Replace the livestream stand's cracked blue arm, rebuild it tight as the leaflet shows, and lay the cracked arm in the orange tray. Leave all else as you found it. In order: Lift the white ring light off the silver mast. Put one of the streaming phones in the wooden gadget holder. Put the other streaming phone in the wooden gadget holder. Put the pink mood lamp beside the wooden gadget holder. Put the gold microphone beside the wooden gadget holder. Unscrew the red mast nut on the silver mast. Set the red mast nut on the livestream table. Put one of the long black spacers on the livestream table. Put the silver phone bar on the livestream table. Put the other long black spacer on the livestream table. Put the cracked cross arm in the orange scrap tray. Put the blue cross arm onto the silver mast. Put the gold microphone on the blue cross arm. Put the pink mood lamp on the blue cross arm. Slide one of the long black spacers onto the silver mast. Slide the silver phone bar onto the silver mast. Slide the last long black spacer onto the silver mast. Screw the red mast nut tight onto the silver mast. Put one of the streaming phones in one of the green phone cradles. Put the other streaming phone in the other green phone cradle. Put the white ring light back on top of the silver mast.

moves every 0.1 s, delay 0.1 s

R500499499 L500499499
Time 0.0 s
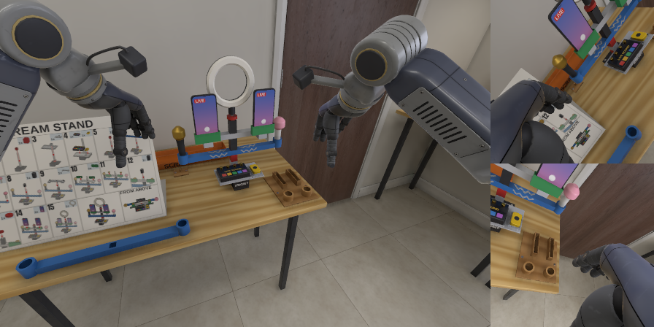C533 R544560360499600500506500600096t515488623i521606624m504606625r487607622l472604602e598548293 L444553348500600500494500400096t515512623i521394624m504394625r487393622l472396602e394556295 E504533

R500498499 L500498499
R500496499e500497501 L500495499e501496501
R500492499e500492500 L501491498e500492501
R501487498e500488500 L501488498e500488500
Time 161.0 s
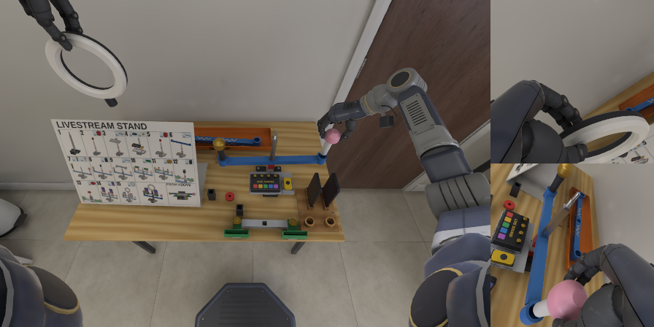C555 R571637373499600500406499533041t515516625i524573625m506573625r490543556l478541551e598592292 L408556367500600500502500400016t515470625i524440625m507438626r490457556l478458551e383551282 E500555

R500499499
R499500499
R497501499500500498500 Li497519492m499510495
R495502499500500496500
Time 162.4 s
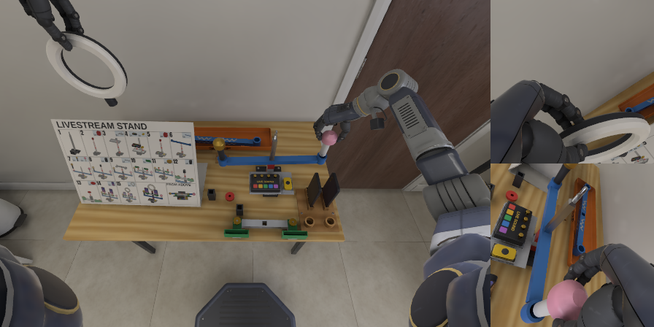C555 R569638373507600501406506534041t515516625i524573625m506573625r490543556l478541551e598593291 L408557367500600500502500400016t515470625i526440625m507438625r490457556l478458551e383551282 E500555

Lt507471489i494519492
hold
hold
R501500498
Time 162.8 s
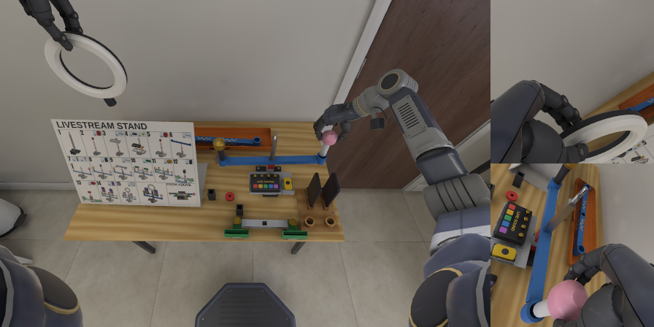C555 R569638373507600501406506534041t514516624i524573625m506573625r490543556l478541551e598593291 L408557367500600500502500400016t516470625i523439626m506439625r490457556l478458551e383551282 E500555

R501503497
R501505497 Lt503470489m500507497
R500504498
R500504499
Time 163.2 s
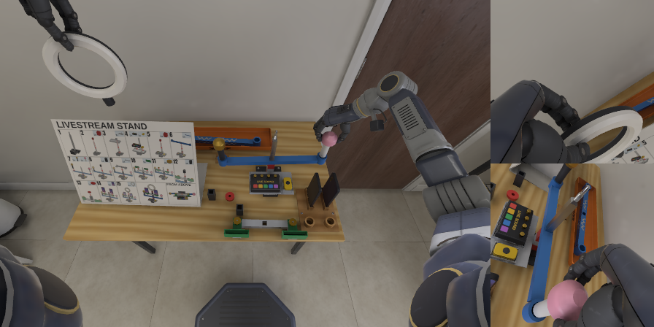C555 R569640373507600501406506534041t514516624i524573625m506573625r490543556l478541551e598594291 L408557367500600500502500400016t518471625i522439626m506440625r490457556l478458551e383551282 E500555

R500505499
R500505498
R500505498
R501505499
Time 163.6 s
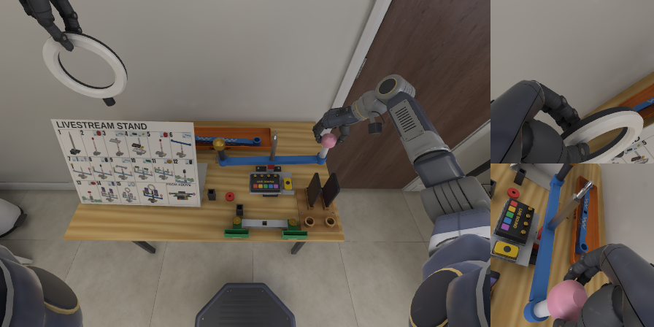C555 R569642373507600501406506534041t514516624i524573625m506573625r490543556l478541551e597594291 L408557367500600500502500400016t517471625i522439626m507440625r490457556l478458551e383551282 E500555

R501504499 Lt502471489m499508497
R500504499
R500505498
R500505498
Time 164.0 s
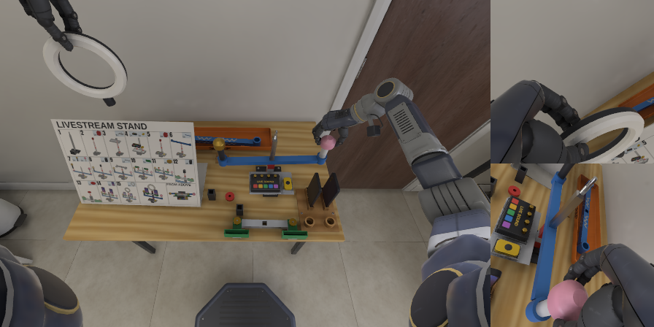C555 R569645373507600501406506534041t514516624i524573625m506573625r490543556l478541551e597595291 L408557367500600500502500400016t516470625i522439626m506439625r490457556l478458551e383551282 E500555

R501505499
R501505499
R500503498t502518497
R500501498
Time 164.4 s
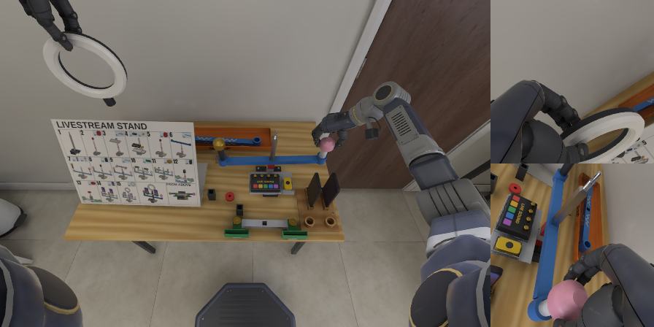C555 R569647373507600501406506534041t514516624i524573625m506573625r490543556l478541551e596596291 L408557367500600500502500400016t516470625i522439626m506439625r490457556l478458551e383551282 E500555

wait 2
R500499499t501515498i499493499m500492498
Rt500506499i500497499m500497499
R500498499t500499500i500501500m500501500 Lt502471489i499519492
R500496499t500498500i500502500m500502500
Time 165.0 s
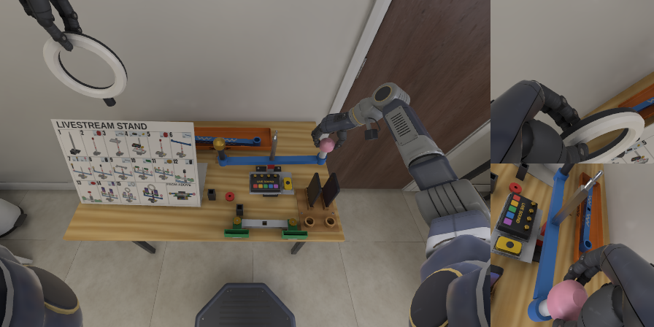C555 R569648373507600501406506534042t515516624i524573625m506573625r490543556l478541551e596596291 L408557367500600500502500400016t516470625i522439626m506439625r490457556l478458551e383551282 E500555

R500488498t500497500i500503500m500503500
R499480497500501500500t500496500i500504500m500504500e506491503
R491476492499503501500t500494500i500509500m500509500r500500503l500499503 Li496517493m499511495
R481479485499506502500t500496500r500499504
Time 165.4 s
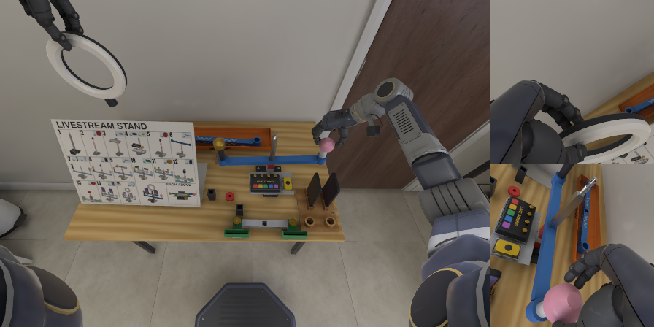C555 R569643373507600501406506534049t515512624i524577625m506577625r490543556l478541551e598595290 L408557367500600500502500400016t513470625i525440625m506438626r490457556l478458551e383551282 E500555

R471494477498510504500t500499500r500498507l501497504
R464509472497513505500l501499504
R460516472497514505500r500500503l501499504 Lt506471489i495517493m500511495
R459517475498514505500r500500502
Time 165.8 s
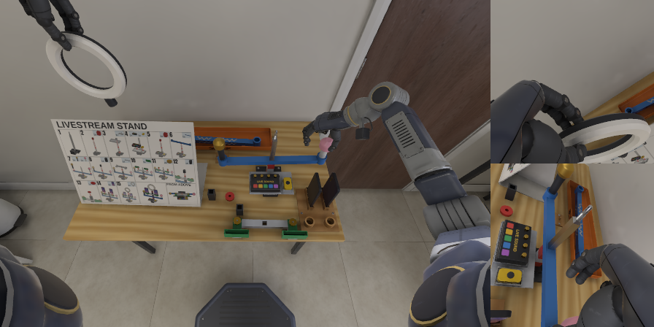C555 R557640364502600497412503547060t515509624i524584625m506584625r490541563l479539556e599601283 L408556367500600500502500400016t513470625i525440625m506438626r490457556l478458551e383551282 E500555

R458518478498514505500r500500502l500500502e488524481
R456519482497515505500e485521485
R456521488497515506500r500499501e481520489
R456522491497515506500r500499501
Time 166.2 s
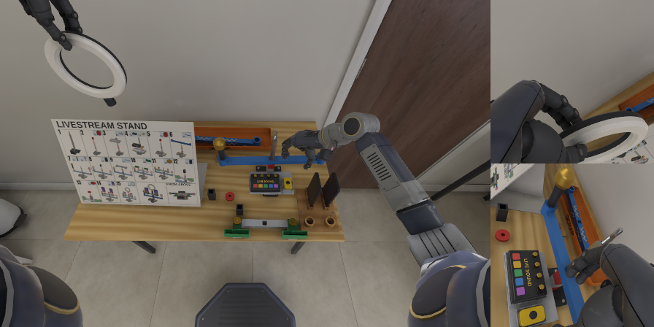C555 R538648355493600494424499565059t514509624i524584625m506584625r490541565l479539559e593613274 L408556367500600500502500400016t514470625i523440626m506438625r490457556l478458551e383551283 E500555

R456522493498515506500
R456523494498516505500
R456523495498516505500
R456522495498515506500
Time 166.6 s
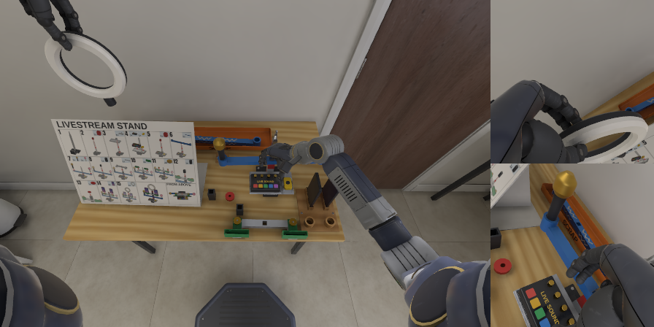C555 R518658352483598492442497581059t515509624i524584625m506584625r490540566l479539559e583621270 L408556367500600500502500400016t514470625i523440626m506438625r490457556l478458551e383551283 E500555

R457523495498515506500
R457523495498516505500e477507501
R457523495498516505500
R457523495498515506500
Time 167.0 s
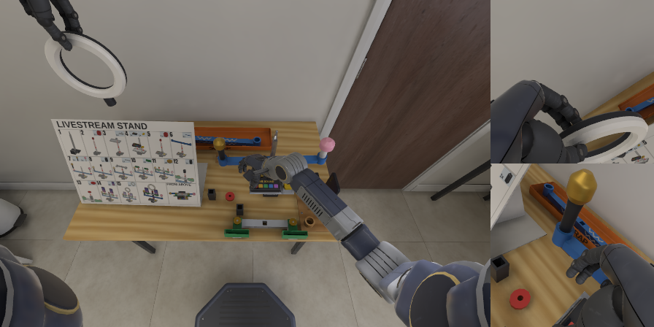C555 R498668350473596493462496593059t515509624i524584625m506584625r490540566l479539559e572626269 L408556367500600500502500400016t514470625i523440626m506438625r490457556l478458551e383551283 E500555

R457523495498516506500
R458522495498516505500 Lt506471489
R461520495498514505500
R467516497498512505500
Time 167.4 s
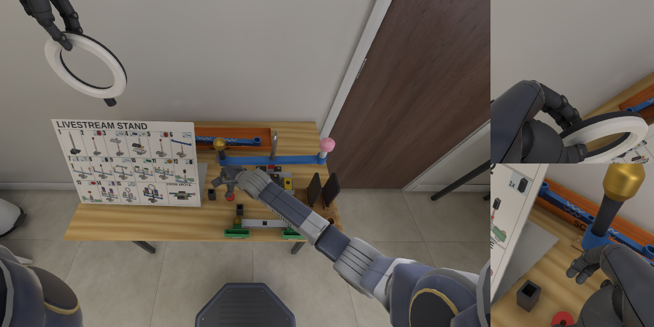C555 R478679348465593496485498599059t515509624i524584625m506584625r490540566l479539559e560627272 L408557367500600500502500400016t514470625i523440626m506438625r490457556l478458551e383551283 E500555

R478511498499509503500
R487506498500506502500
R495502499
hold
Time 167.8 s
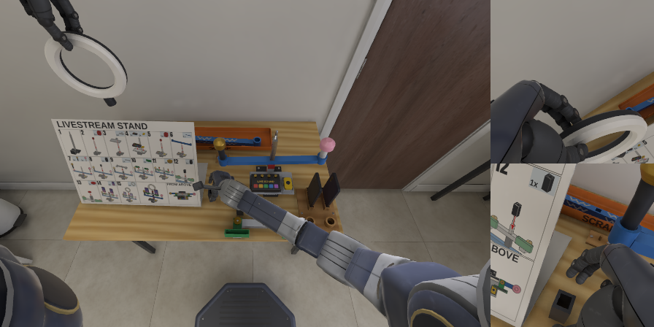C555 R467685347460592499498500600059t515509624i524584625m506584625r490540566l479539559e552626275 L408557367500600500502500400016t515470625i523440626m506439625r490457556l478458551e384551283 E500555

R501499499
R501499499
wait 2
R502499500
hold
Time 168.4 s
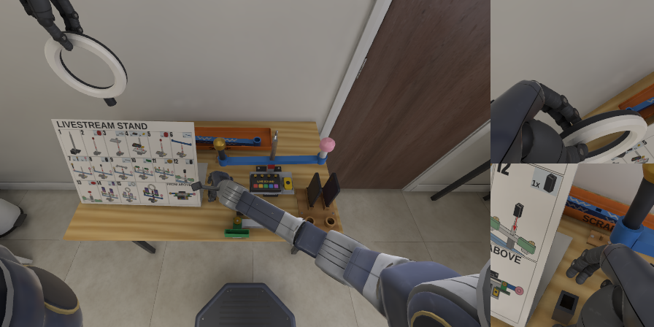C555 R467685347460591500499500600059t515509624i524584625m506584625r490540566l479539559e552626275 L408557367500600500502500400016t515470625i523440626m506439625r490457556l478458551e384551283 E500555

hold
hold
R501504499t500505500i500495500m500495500
R501509499
R501511500t500505500i500495500m500495500
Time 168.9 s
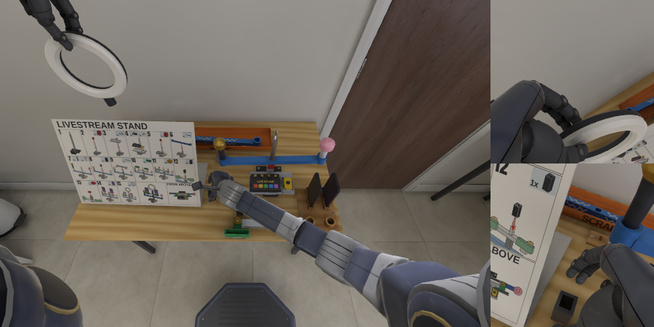C555 R467685347459591500499500600058t515510624i524583625m506583625r490540566l479539559e552626275 L408557367500600500502500400016t515470625i523440626m506439625r490457556l478458551e384551283 E500555

R501511500t500504500i500495500m500495500
R501510499500500501500t500504500i500495500m500495500
R501507499t500504500i500495500m500495500
R501503499t500504500i500495500m500495500
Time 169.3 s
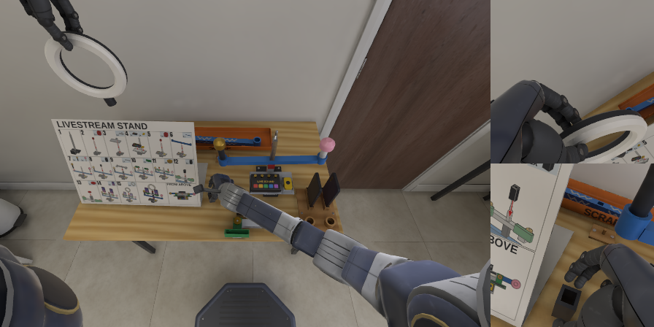C555 R467691348459591499499500600045t515516624i524576625m506576625r490540566l479539559e551626276 L408557367500600500502500400016t515470625i523440626m506439625r490457556l478458551e384551283 E500555

Rt500504500i500495500m500495500
Rt500504500i500495500m500495500
Rt500504500i500495500m500495500
Rt500505500i500495500m500495500
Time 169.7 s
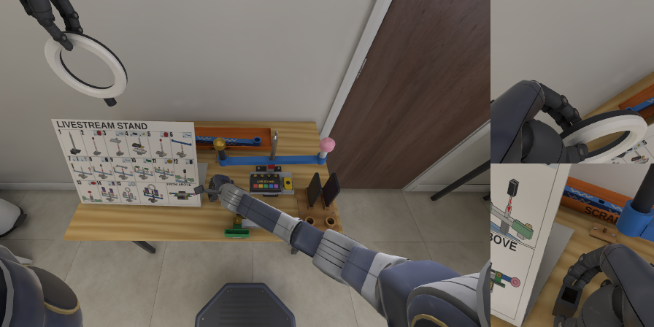C555 R467691348459591499499500600034t515521624i524570625m506570625r490540566l479539559e550626276 L408557367500600500502500400016t515470625i523440626m506439625r490457556l478458551e384551283 E500555

Rt500505500i500495500m500495500
Rt500505500i500495500m500495500
Rt500505500i500495500m500495500
Rt500505499i499498499m500498499
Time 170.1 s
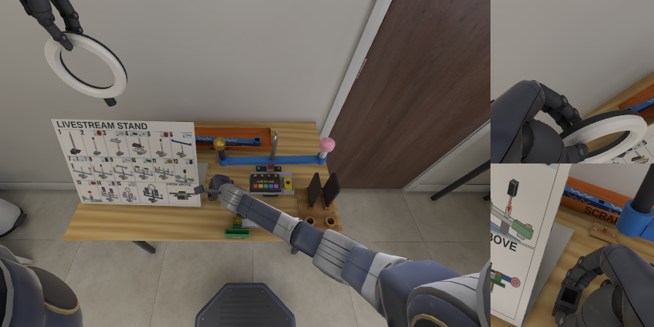C555 R467691348459591499499500600024t515525625i524564626m506564626r490540566l479539559e550626276 L408557367500600500502500400016t515470625i523440626m506439625r490457556l478458551e384551283 E500555

Rt501515496i499494498m500495497r500500498l500500498
Rt502524492i498490496m500491495r500500497l501500497
Rt502524492i498488496m500489495r500500497
R500498499t502524492i498487496m499487495r500500497l501501497
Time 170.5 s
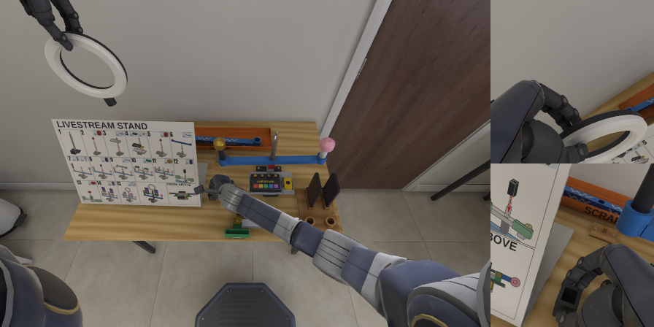C555 R467691348459591499499500600021t515528624i524563625m506564625r490540564l479539558e550626276 L408557367500600500502500400016t515470625i523440626m506439625r490457556l478458551e384551283 E500555

R501489499r500500497e503498504
R502478499r500500497l500500498
R508468502m500488495r500500497l500500498
R515461505
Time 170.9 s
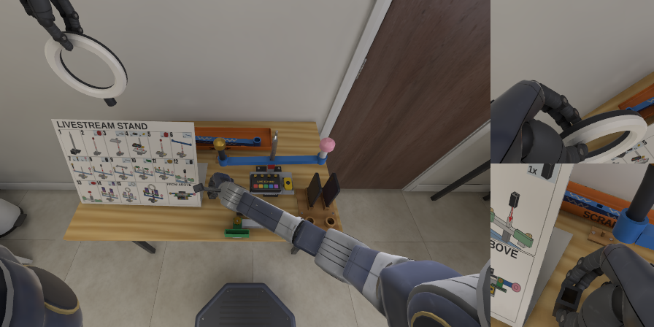C555 R467687348459591500499500600020t515528624i523563625m505563625r490540561l479540555e552626276 L408557367500600500502500400016t515470625i523440626m506439625r490457556l478458551e384551283 E500555

R524459509r500501497l500501498
R529460511
R531460512
R532460513r499501499l500501499e515496505
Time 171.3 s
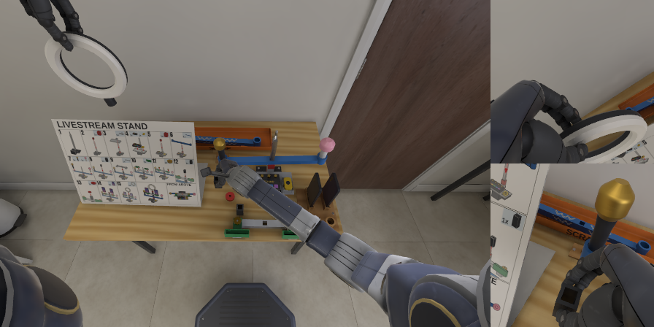C555 R476670352459591500499500600020t515528624i523563625m506563625r490541557l479540552e558627273 L408557367500600500502500400016t515470625i523440626m506439625r490457556l478458551e384551283 E500555

R532460513e515495509
R532460513e513494510
R532460513r500502499e512492511
R532460513500501500500e512490514
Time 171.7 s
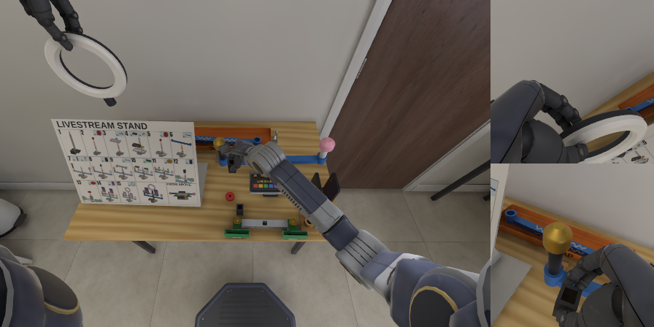C555 R490652358459591500499500600020t515528624i523563625m506563625r490541557l478541551e564625275 L408557367500600500502500400016t515470625i523440626m506439625r490457556l478458551e383551283 E500555

R532460512
R532460512
R532461513
R533462514
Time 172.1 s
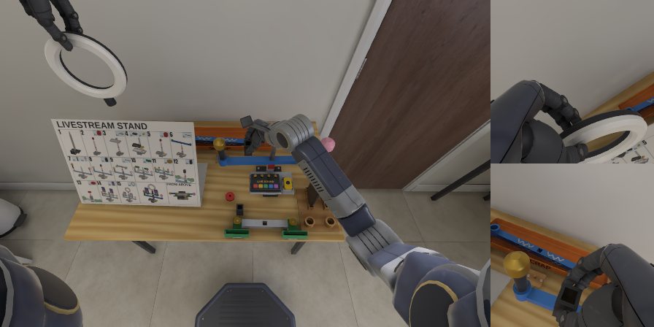C555 R504635364459591500500500600020t515528624i523563625m506563625r490543556l478541551e570621280 L408557367500600500502500400016t515470625i523440626m506439625r490457556l478458551e383551283 E500555

R534463514
R535466514
R532477512e515484512
R526489510
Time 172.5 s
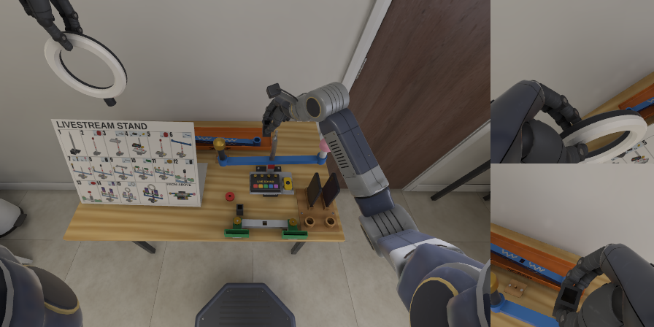C555 R518619370459591500500500600020t515528624i523563625m506563625r490543556l478541551e576614287 L408557367500600500502500400016t515470625i523440626m506439625r490457556l478458551e383551283 E500555

R515501505
R506508501
R501507499
hold
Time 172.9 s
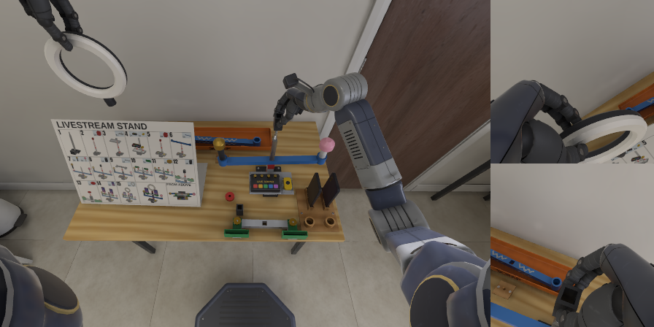C555 R525618373459591500500500600020t515528624i523563625m506563625r490543556l478541551e578613288 L408557367500600500502500400016t515470625i523440626m506439625r490457556l478458551e383551282 E500555

hold
R501500498
hold
R501502499
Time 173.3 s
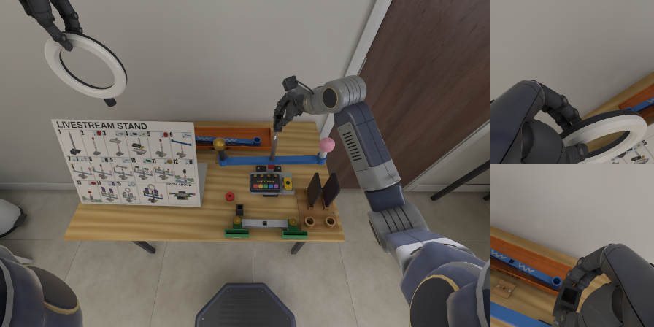C555 R525619373459591500500500600020t515528624i523563625m506563625r490543556l478541551e579613287 L408557367500600500502500400016t515470625i523440626m506439625r490457556l478458551e383551282 E500555

R500505499500501501500
R500506499
R501505498
R501507498500500501500
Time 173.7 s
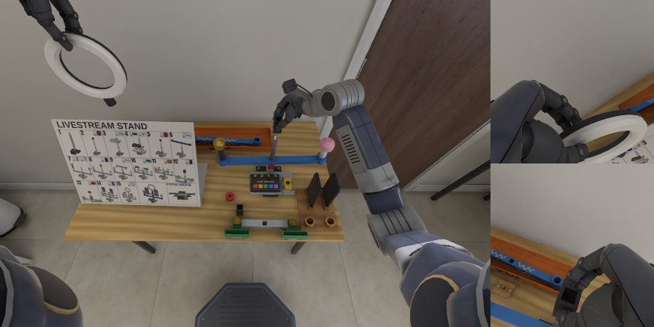C555 R525621373458591500501500600020t515528624i523563625m506563625r490543556l478541551e578614286 L408557367500600500502500400016t515470625i523440626m506439625r490457556l478458551e383551283 E500555

R501511499
R501517499
R501521499
R501518499
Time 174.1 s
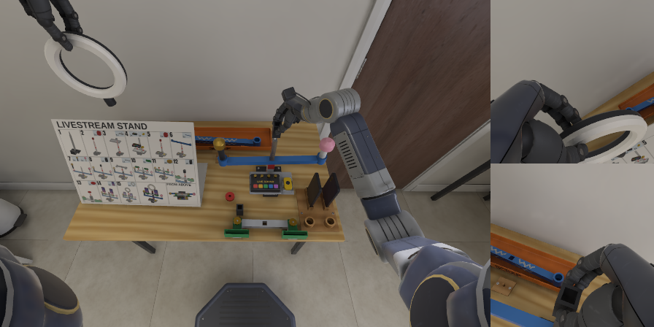C555 R525627373457590500501500600020t515528624i523563625m506563625r490543556l478541551e577616284 L408557367500600500502500400016t515470625i523440626m506439625r490457556l478458551e383551283 E500555

R501514498
R501515498
R501519499
R500525498
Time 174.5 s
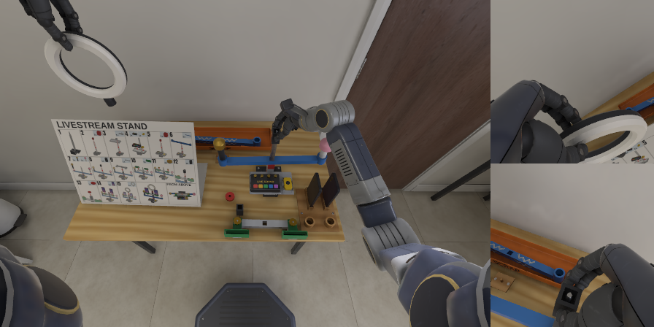C555 R525635373457590500501500600020t515528624i523563625m506563625r490543556l478541551e576619280 L408557367500600500502500400016t515470625i523440626m506439625r490457556l478458551e383551283 E500555

R500530498
R501532498e498505492
R501532498
R501531498
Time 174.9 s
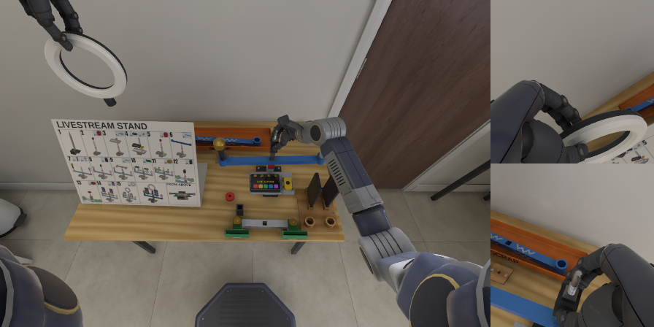C555 R525648373457590500501500600020t515528624i523563625m506563625r490543556l478541551e574622276 L408557367500600500502500400016t515470625i523440626m506439625r490457556l478458551e383551282 E500555

R500529498
R500523498
R501515498
R501507498
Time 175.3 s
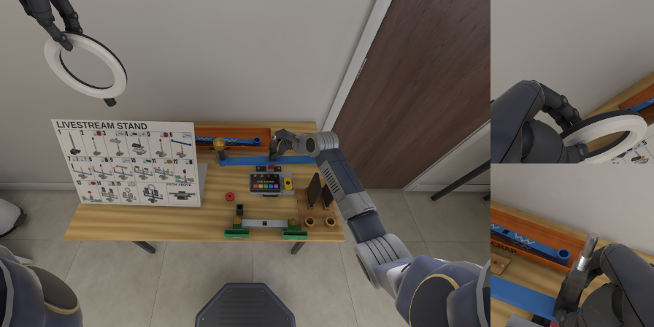C555 R525660373457590500501500600020t515528624i523563625m506563625r490543556l478541551e572624273 L408557367500600500502500400016t515470625i523440626m506439625r490457556l478458551e383551282 E500555

hold
hold
hold
hold
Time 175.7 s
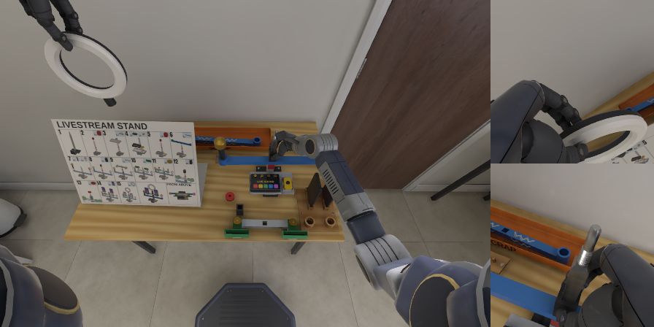C555 R525661373457590501501500600020t515528624i523563625m506563625r490543556l478541551e572624273 L408557367500600500502500400016t515470625i523440626m506439625r490457556l478458551e383551283 E500555

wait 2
Re496501502
Re492502501
Rt503523492i499488496m499489495e490503500
Rt501511497i499494498m500495498
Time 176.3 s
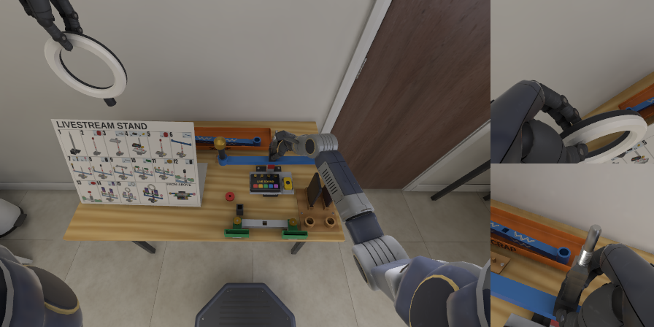C555 R525660373457590500501500600020t515528624i523563625m506563625r490543556l478541551e570625272 L408557367500600500502500400016t515470625i523440626m506439625r490457556l478458551e383551283 E500555

R500499498t500499500i499500500m501500500
Rt500498500i499501500m500501500
R501498499t500497500i500502500m500502500
R501491499t500497500i500503500m500503500
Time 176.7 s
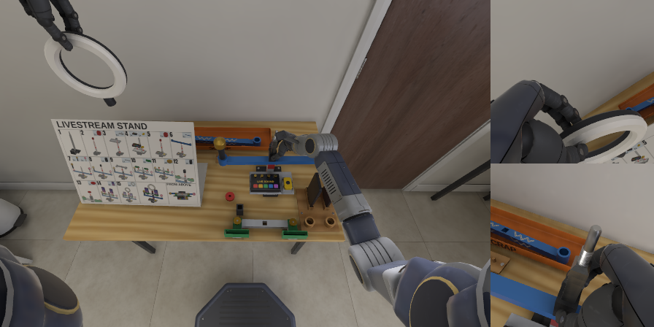C555 R525660373457590500501500600024t515526624i523565626m507565625r490543556l478541551e569625272 L408557367500600500502500400016t515470625i523440626m506439625r490457556l478458551e383551283 E500555

R501480499t500493500i500509500m500509500r500498502l500499501 Li498517493
R509471499t500487500i500516500m500516500r500497504l501497503
R523467500500500499500t500489500i500513500m500513500r500498506l501498505
R537470499m500507500
